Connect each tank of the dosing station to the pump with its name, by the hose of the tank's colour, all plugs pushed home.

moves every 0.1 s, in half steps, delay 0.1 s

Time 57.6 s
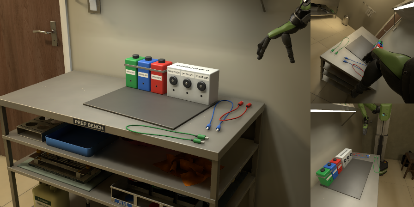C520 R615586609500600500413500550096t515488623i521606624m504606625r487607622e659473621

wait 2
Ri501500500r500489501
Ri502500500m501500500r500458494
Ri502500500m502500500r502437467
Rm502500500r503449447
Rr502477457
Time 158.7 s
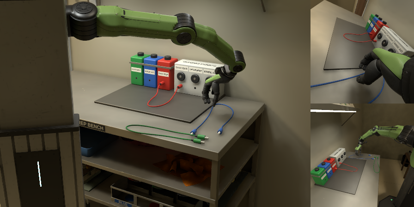C520 R563644652490599492452502588027t515526625i524568625m506568625r490540566e529560607

B464499524
R498498498 B456499530
B449498534
B443498537
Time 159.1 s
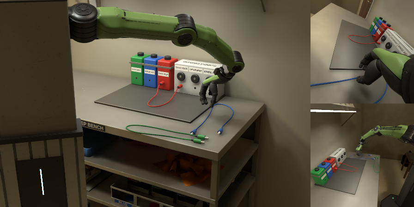C520 R560644649491599491446502584027t515526625i524568625m506568625r490540566e529560601

R500498500 B437498541
B433497543
B431497547
B429497547
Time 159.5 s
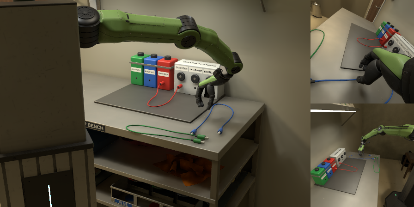C520 R556644641492599490437502577027t515526625i524568625m506568625r490540566e530559591

B429497546
B429497547
B431497546
B435497543
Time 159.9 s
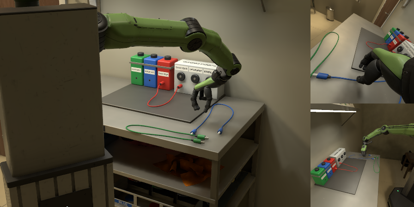C520 R551644632493599489427502568027t515526625i524568625m506568625r490540566e533559579

B440497540
B445498535
B452498530
B459498526
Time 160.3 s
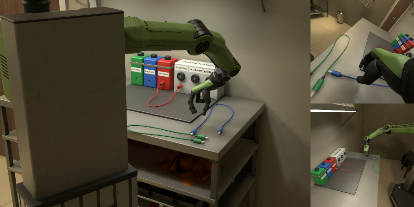C520 R548644624494599489419502558027t515526625i524568625m506568625r490540566e537559569

B468499521
R498500502 B476499514
R500502500 B485499509
hold
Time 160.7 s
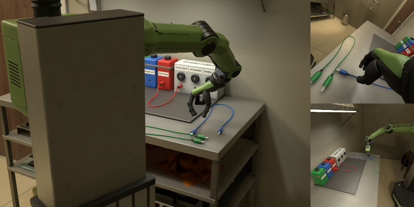C520 R548644619495599488415502553027t515526625i524568625m506568625r490540566e540559563

hold
hold
hold
R500498498
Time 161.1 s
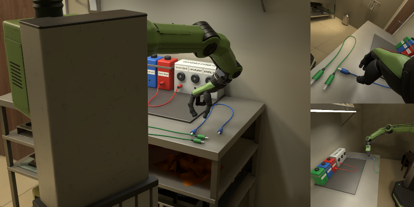C520 R548644618495599488415502553027t515526625i524568625m506568625r490540566e541560562

hold
hold
R496502497 B500500500
R487512480497494504500
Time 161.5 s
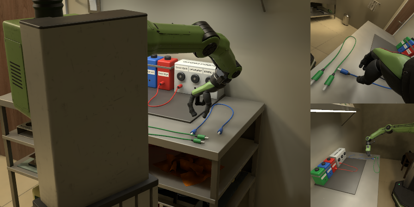C520 R548644618495599488415502552027t515526625i524568625m506568625r490540566e541560562

R478526460493488507500
R473540453495488507500
R475548455497492504500
R483546469502498498500
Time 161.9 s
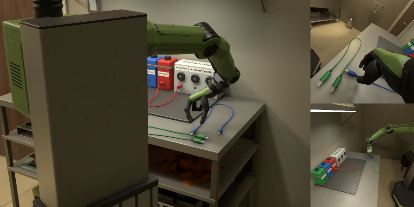C520 R544649611492599485412501547027t515526625i524568625m506568625r490540566e542561561

R490538484505502495500
R497520495
hold
R500504498
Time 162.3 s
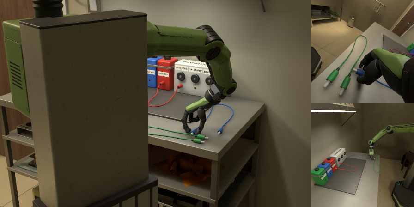C520 R542657607494599487411501546027t515526625i524568625m506568624r490540566e543562558

R500504500500500500500
Rm500501502
hold
R502502498
R502502498t500505499i500497500m500498501
Rt500506500i500496500m500497501
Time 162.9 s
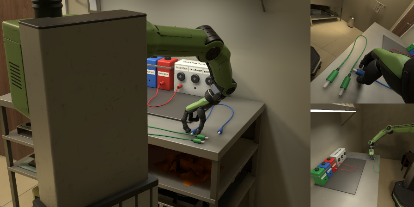C520 R541657607494599487411501546027t515526625i524568625m506567625r490540566e543562558

Ri500496500m500496501
Rt500504500i500496500m500496500
R502502498t500505500i500496500m500496501
Rt500505500i500496500m500496501
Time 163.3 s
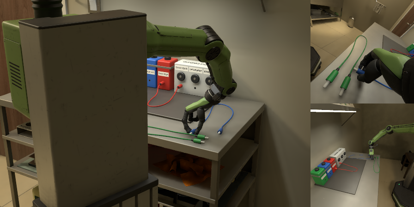C520 R541657607494599487411501546016t515532625i524563625m507563625r490540566e543562558

Rt500500499i499500500m500496501
Rt501511496i499495498m499496498r500500499
Rt502523491i498490496m499492496r500500497
Rt504531487i498485495m499488494
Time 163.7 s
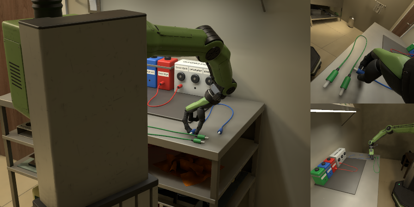C520 R542657607494599487411501546013t515533624i524561625m506561625r490541566e543562558

Ri498486495r500500497
Rr500500497
hold
Ri498485494r500500497
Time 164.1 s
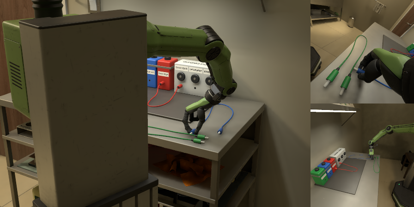C520 R542657607494599487411501546011t515535624i524561625m506561624r490541562e543562558

hold
R500496498498500502500t503528487m499487494r500501497
R500474500493496507500
R498450510490496511500
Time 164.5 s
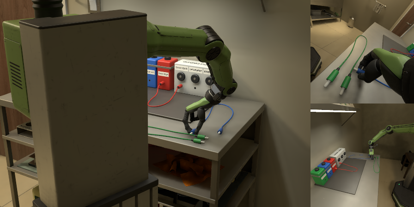C520 R542656607493599486411500546011t515535624i525561625m506561624r490541558e543562558

R486448546495510507500t504525490i497488496m499488495r500501498
R470458582503528505500t503519493i497490497m500491496
R460468607510542502500
R459472615514550502500t503521492i498489496m500490496r500501499
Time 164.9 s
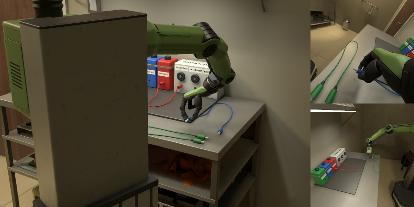C520 R538647619486598486417497556011t515535624i524561625m506561625r490542556e541560562

R461472613515554507500t503524490i498487495m499489495
R465472606516556511500t504527488i498486494m499487494
R468478594516556511500t504528488
R472486583516556513500i498486495
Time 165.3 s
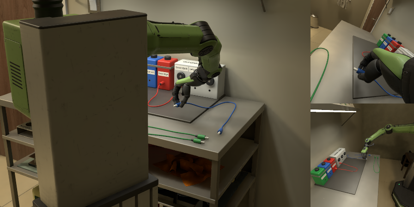C520 R529641643479598502445486582011t515535624i524561625m507561625r490543555e539559564

R474492571516554513500
R476496561516554513500
R479500551516556515500
R481502542516556515500
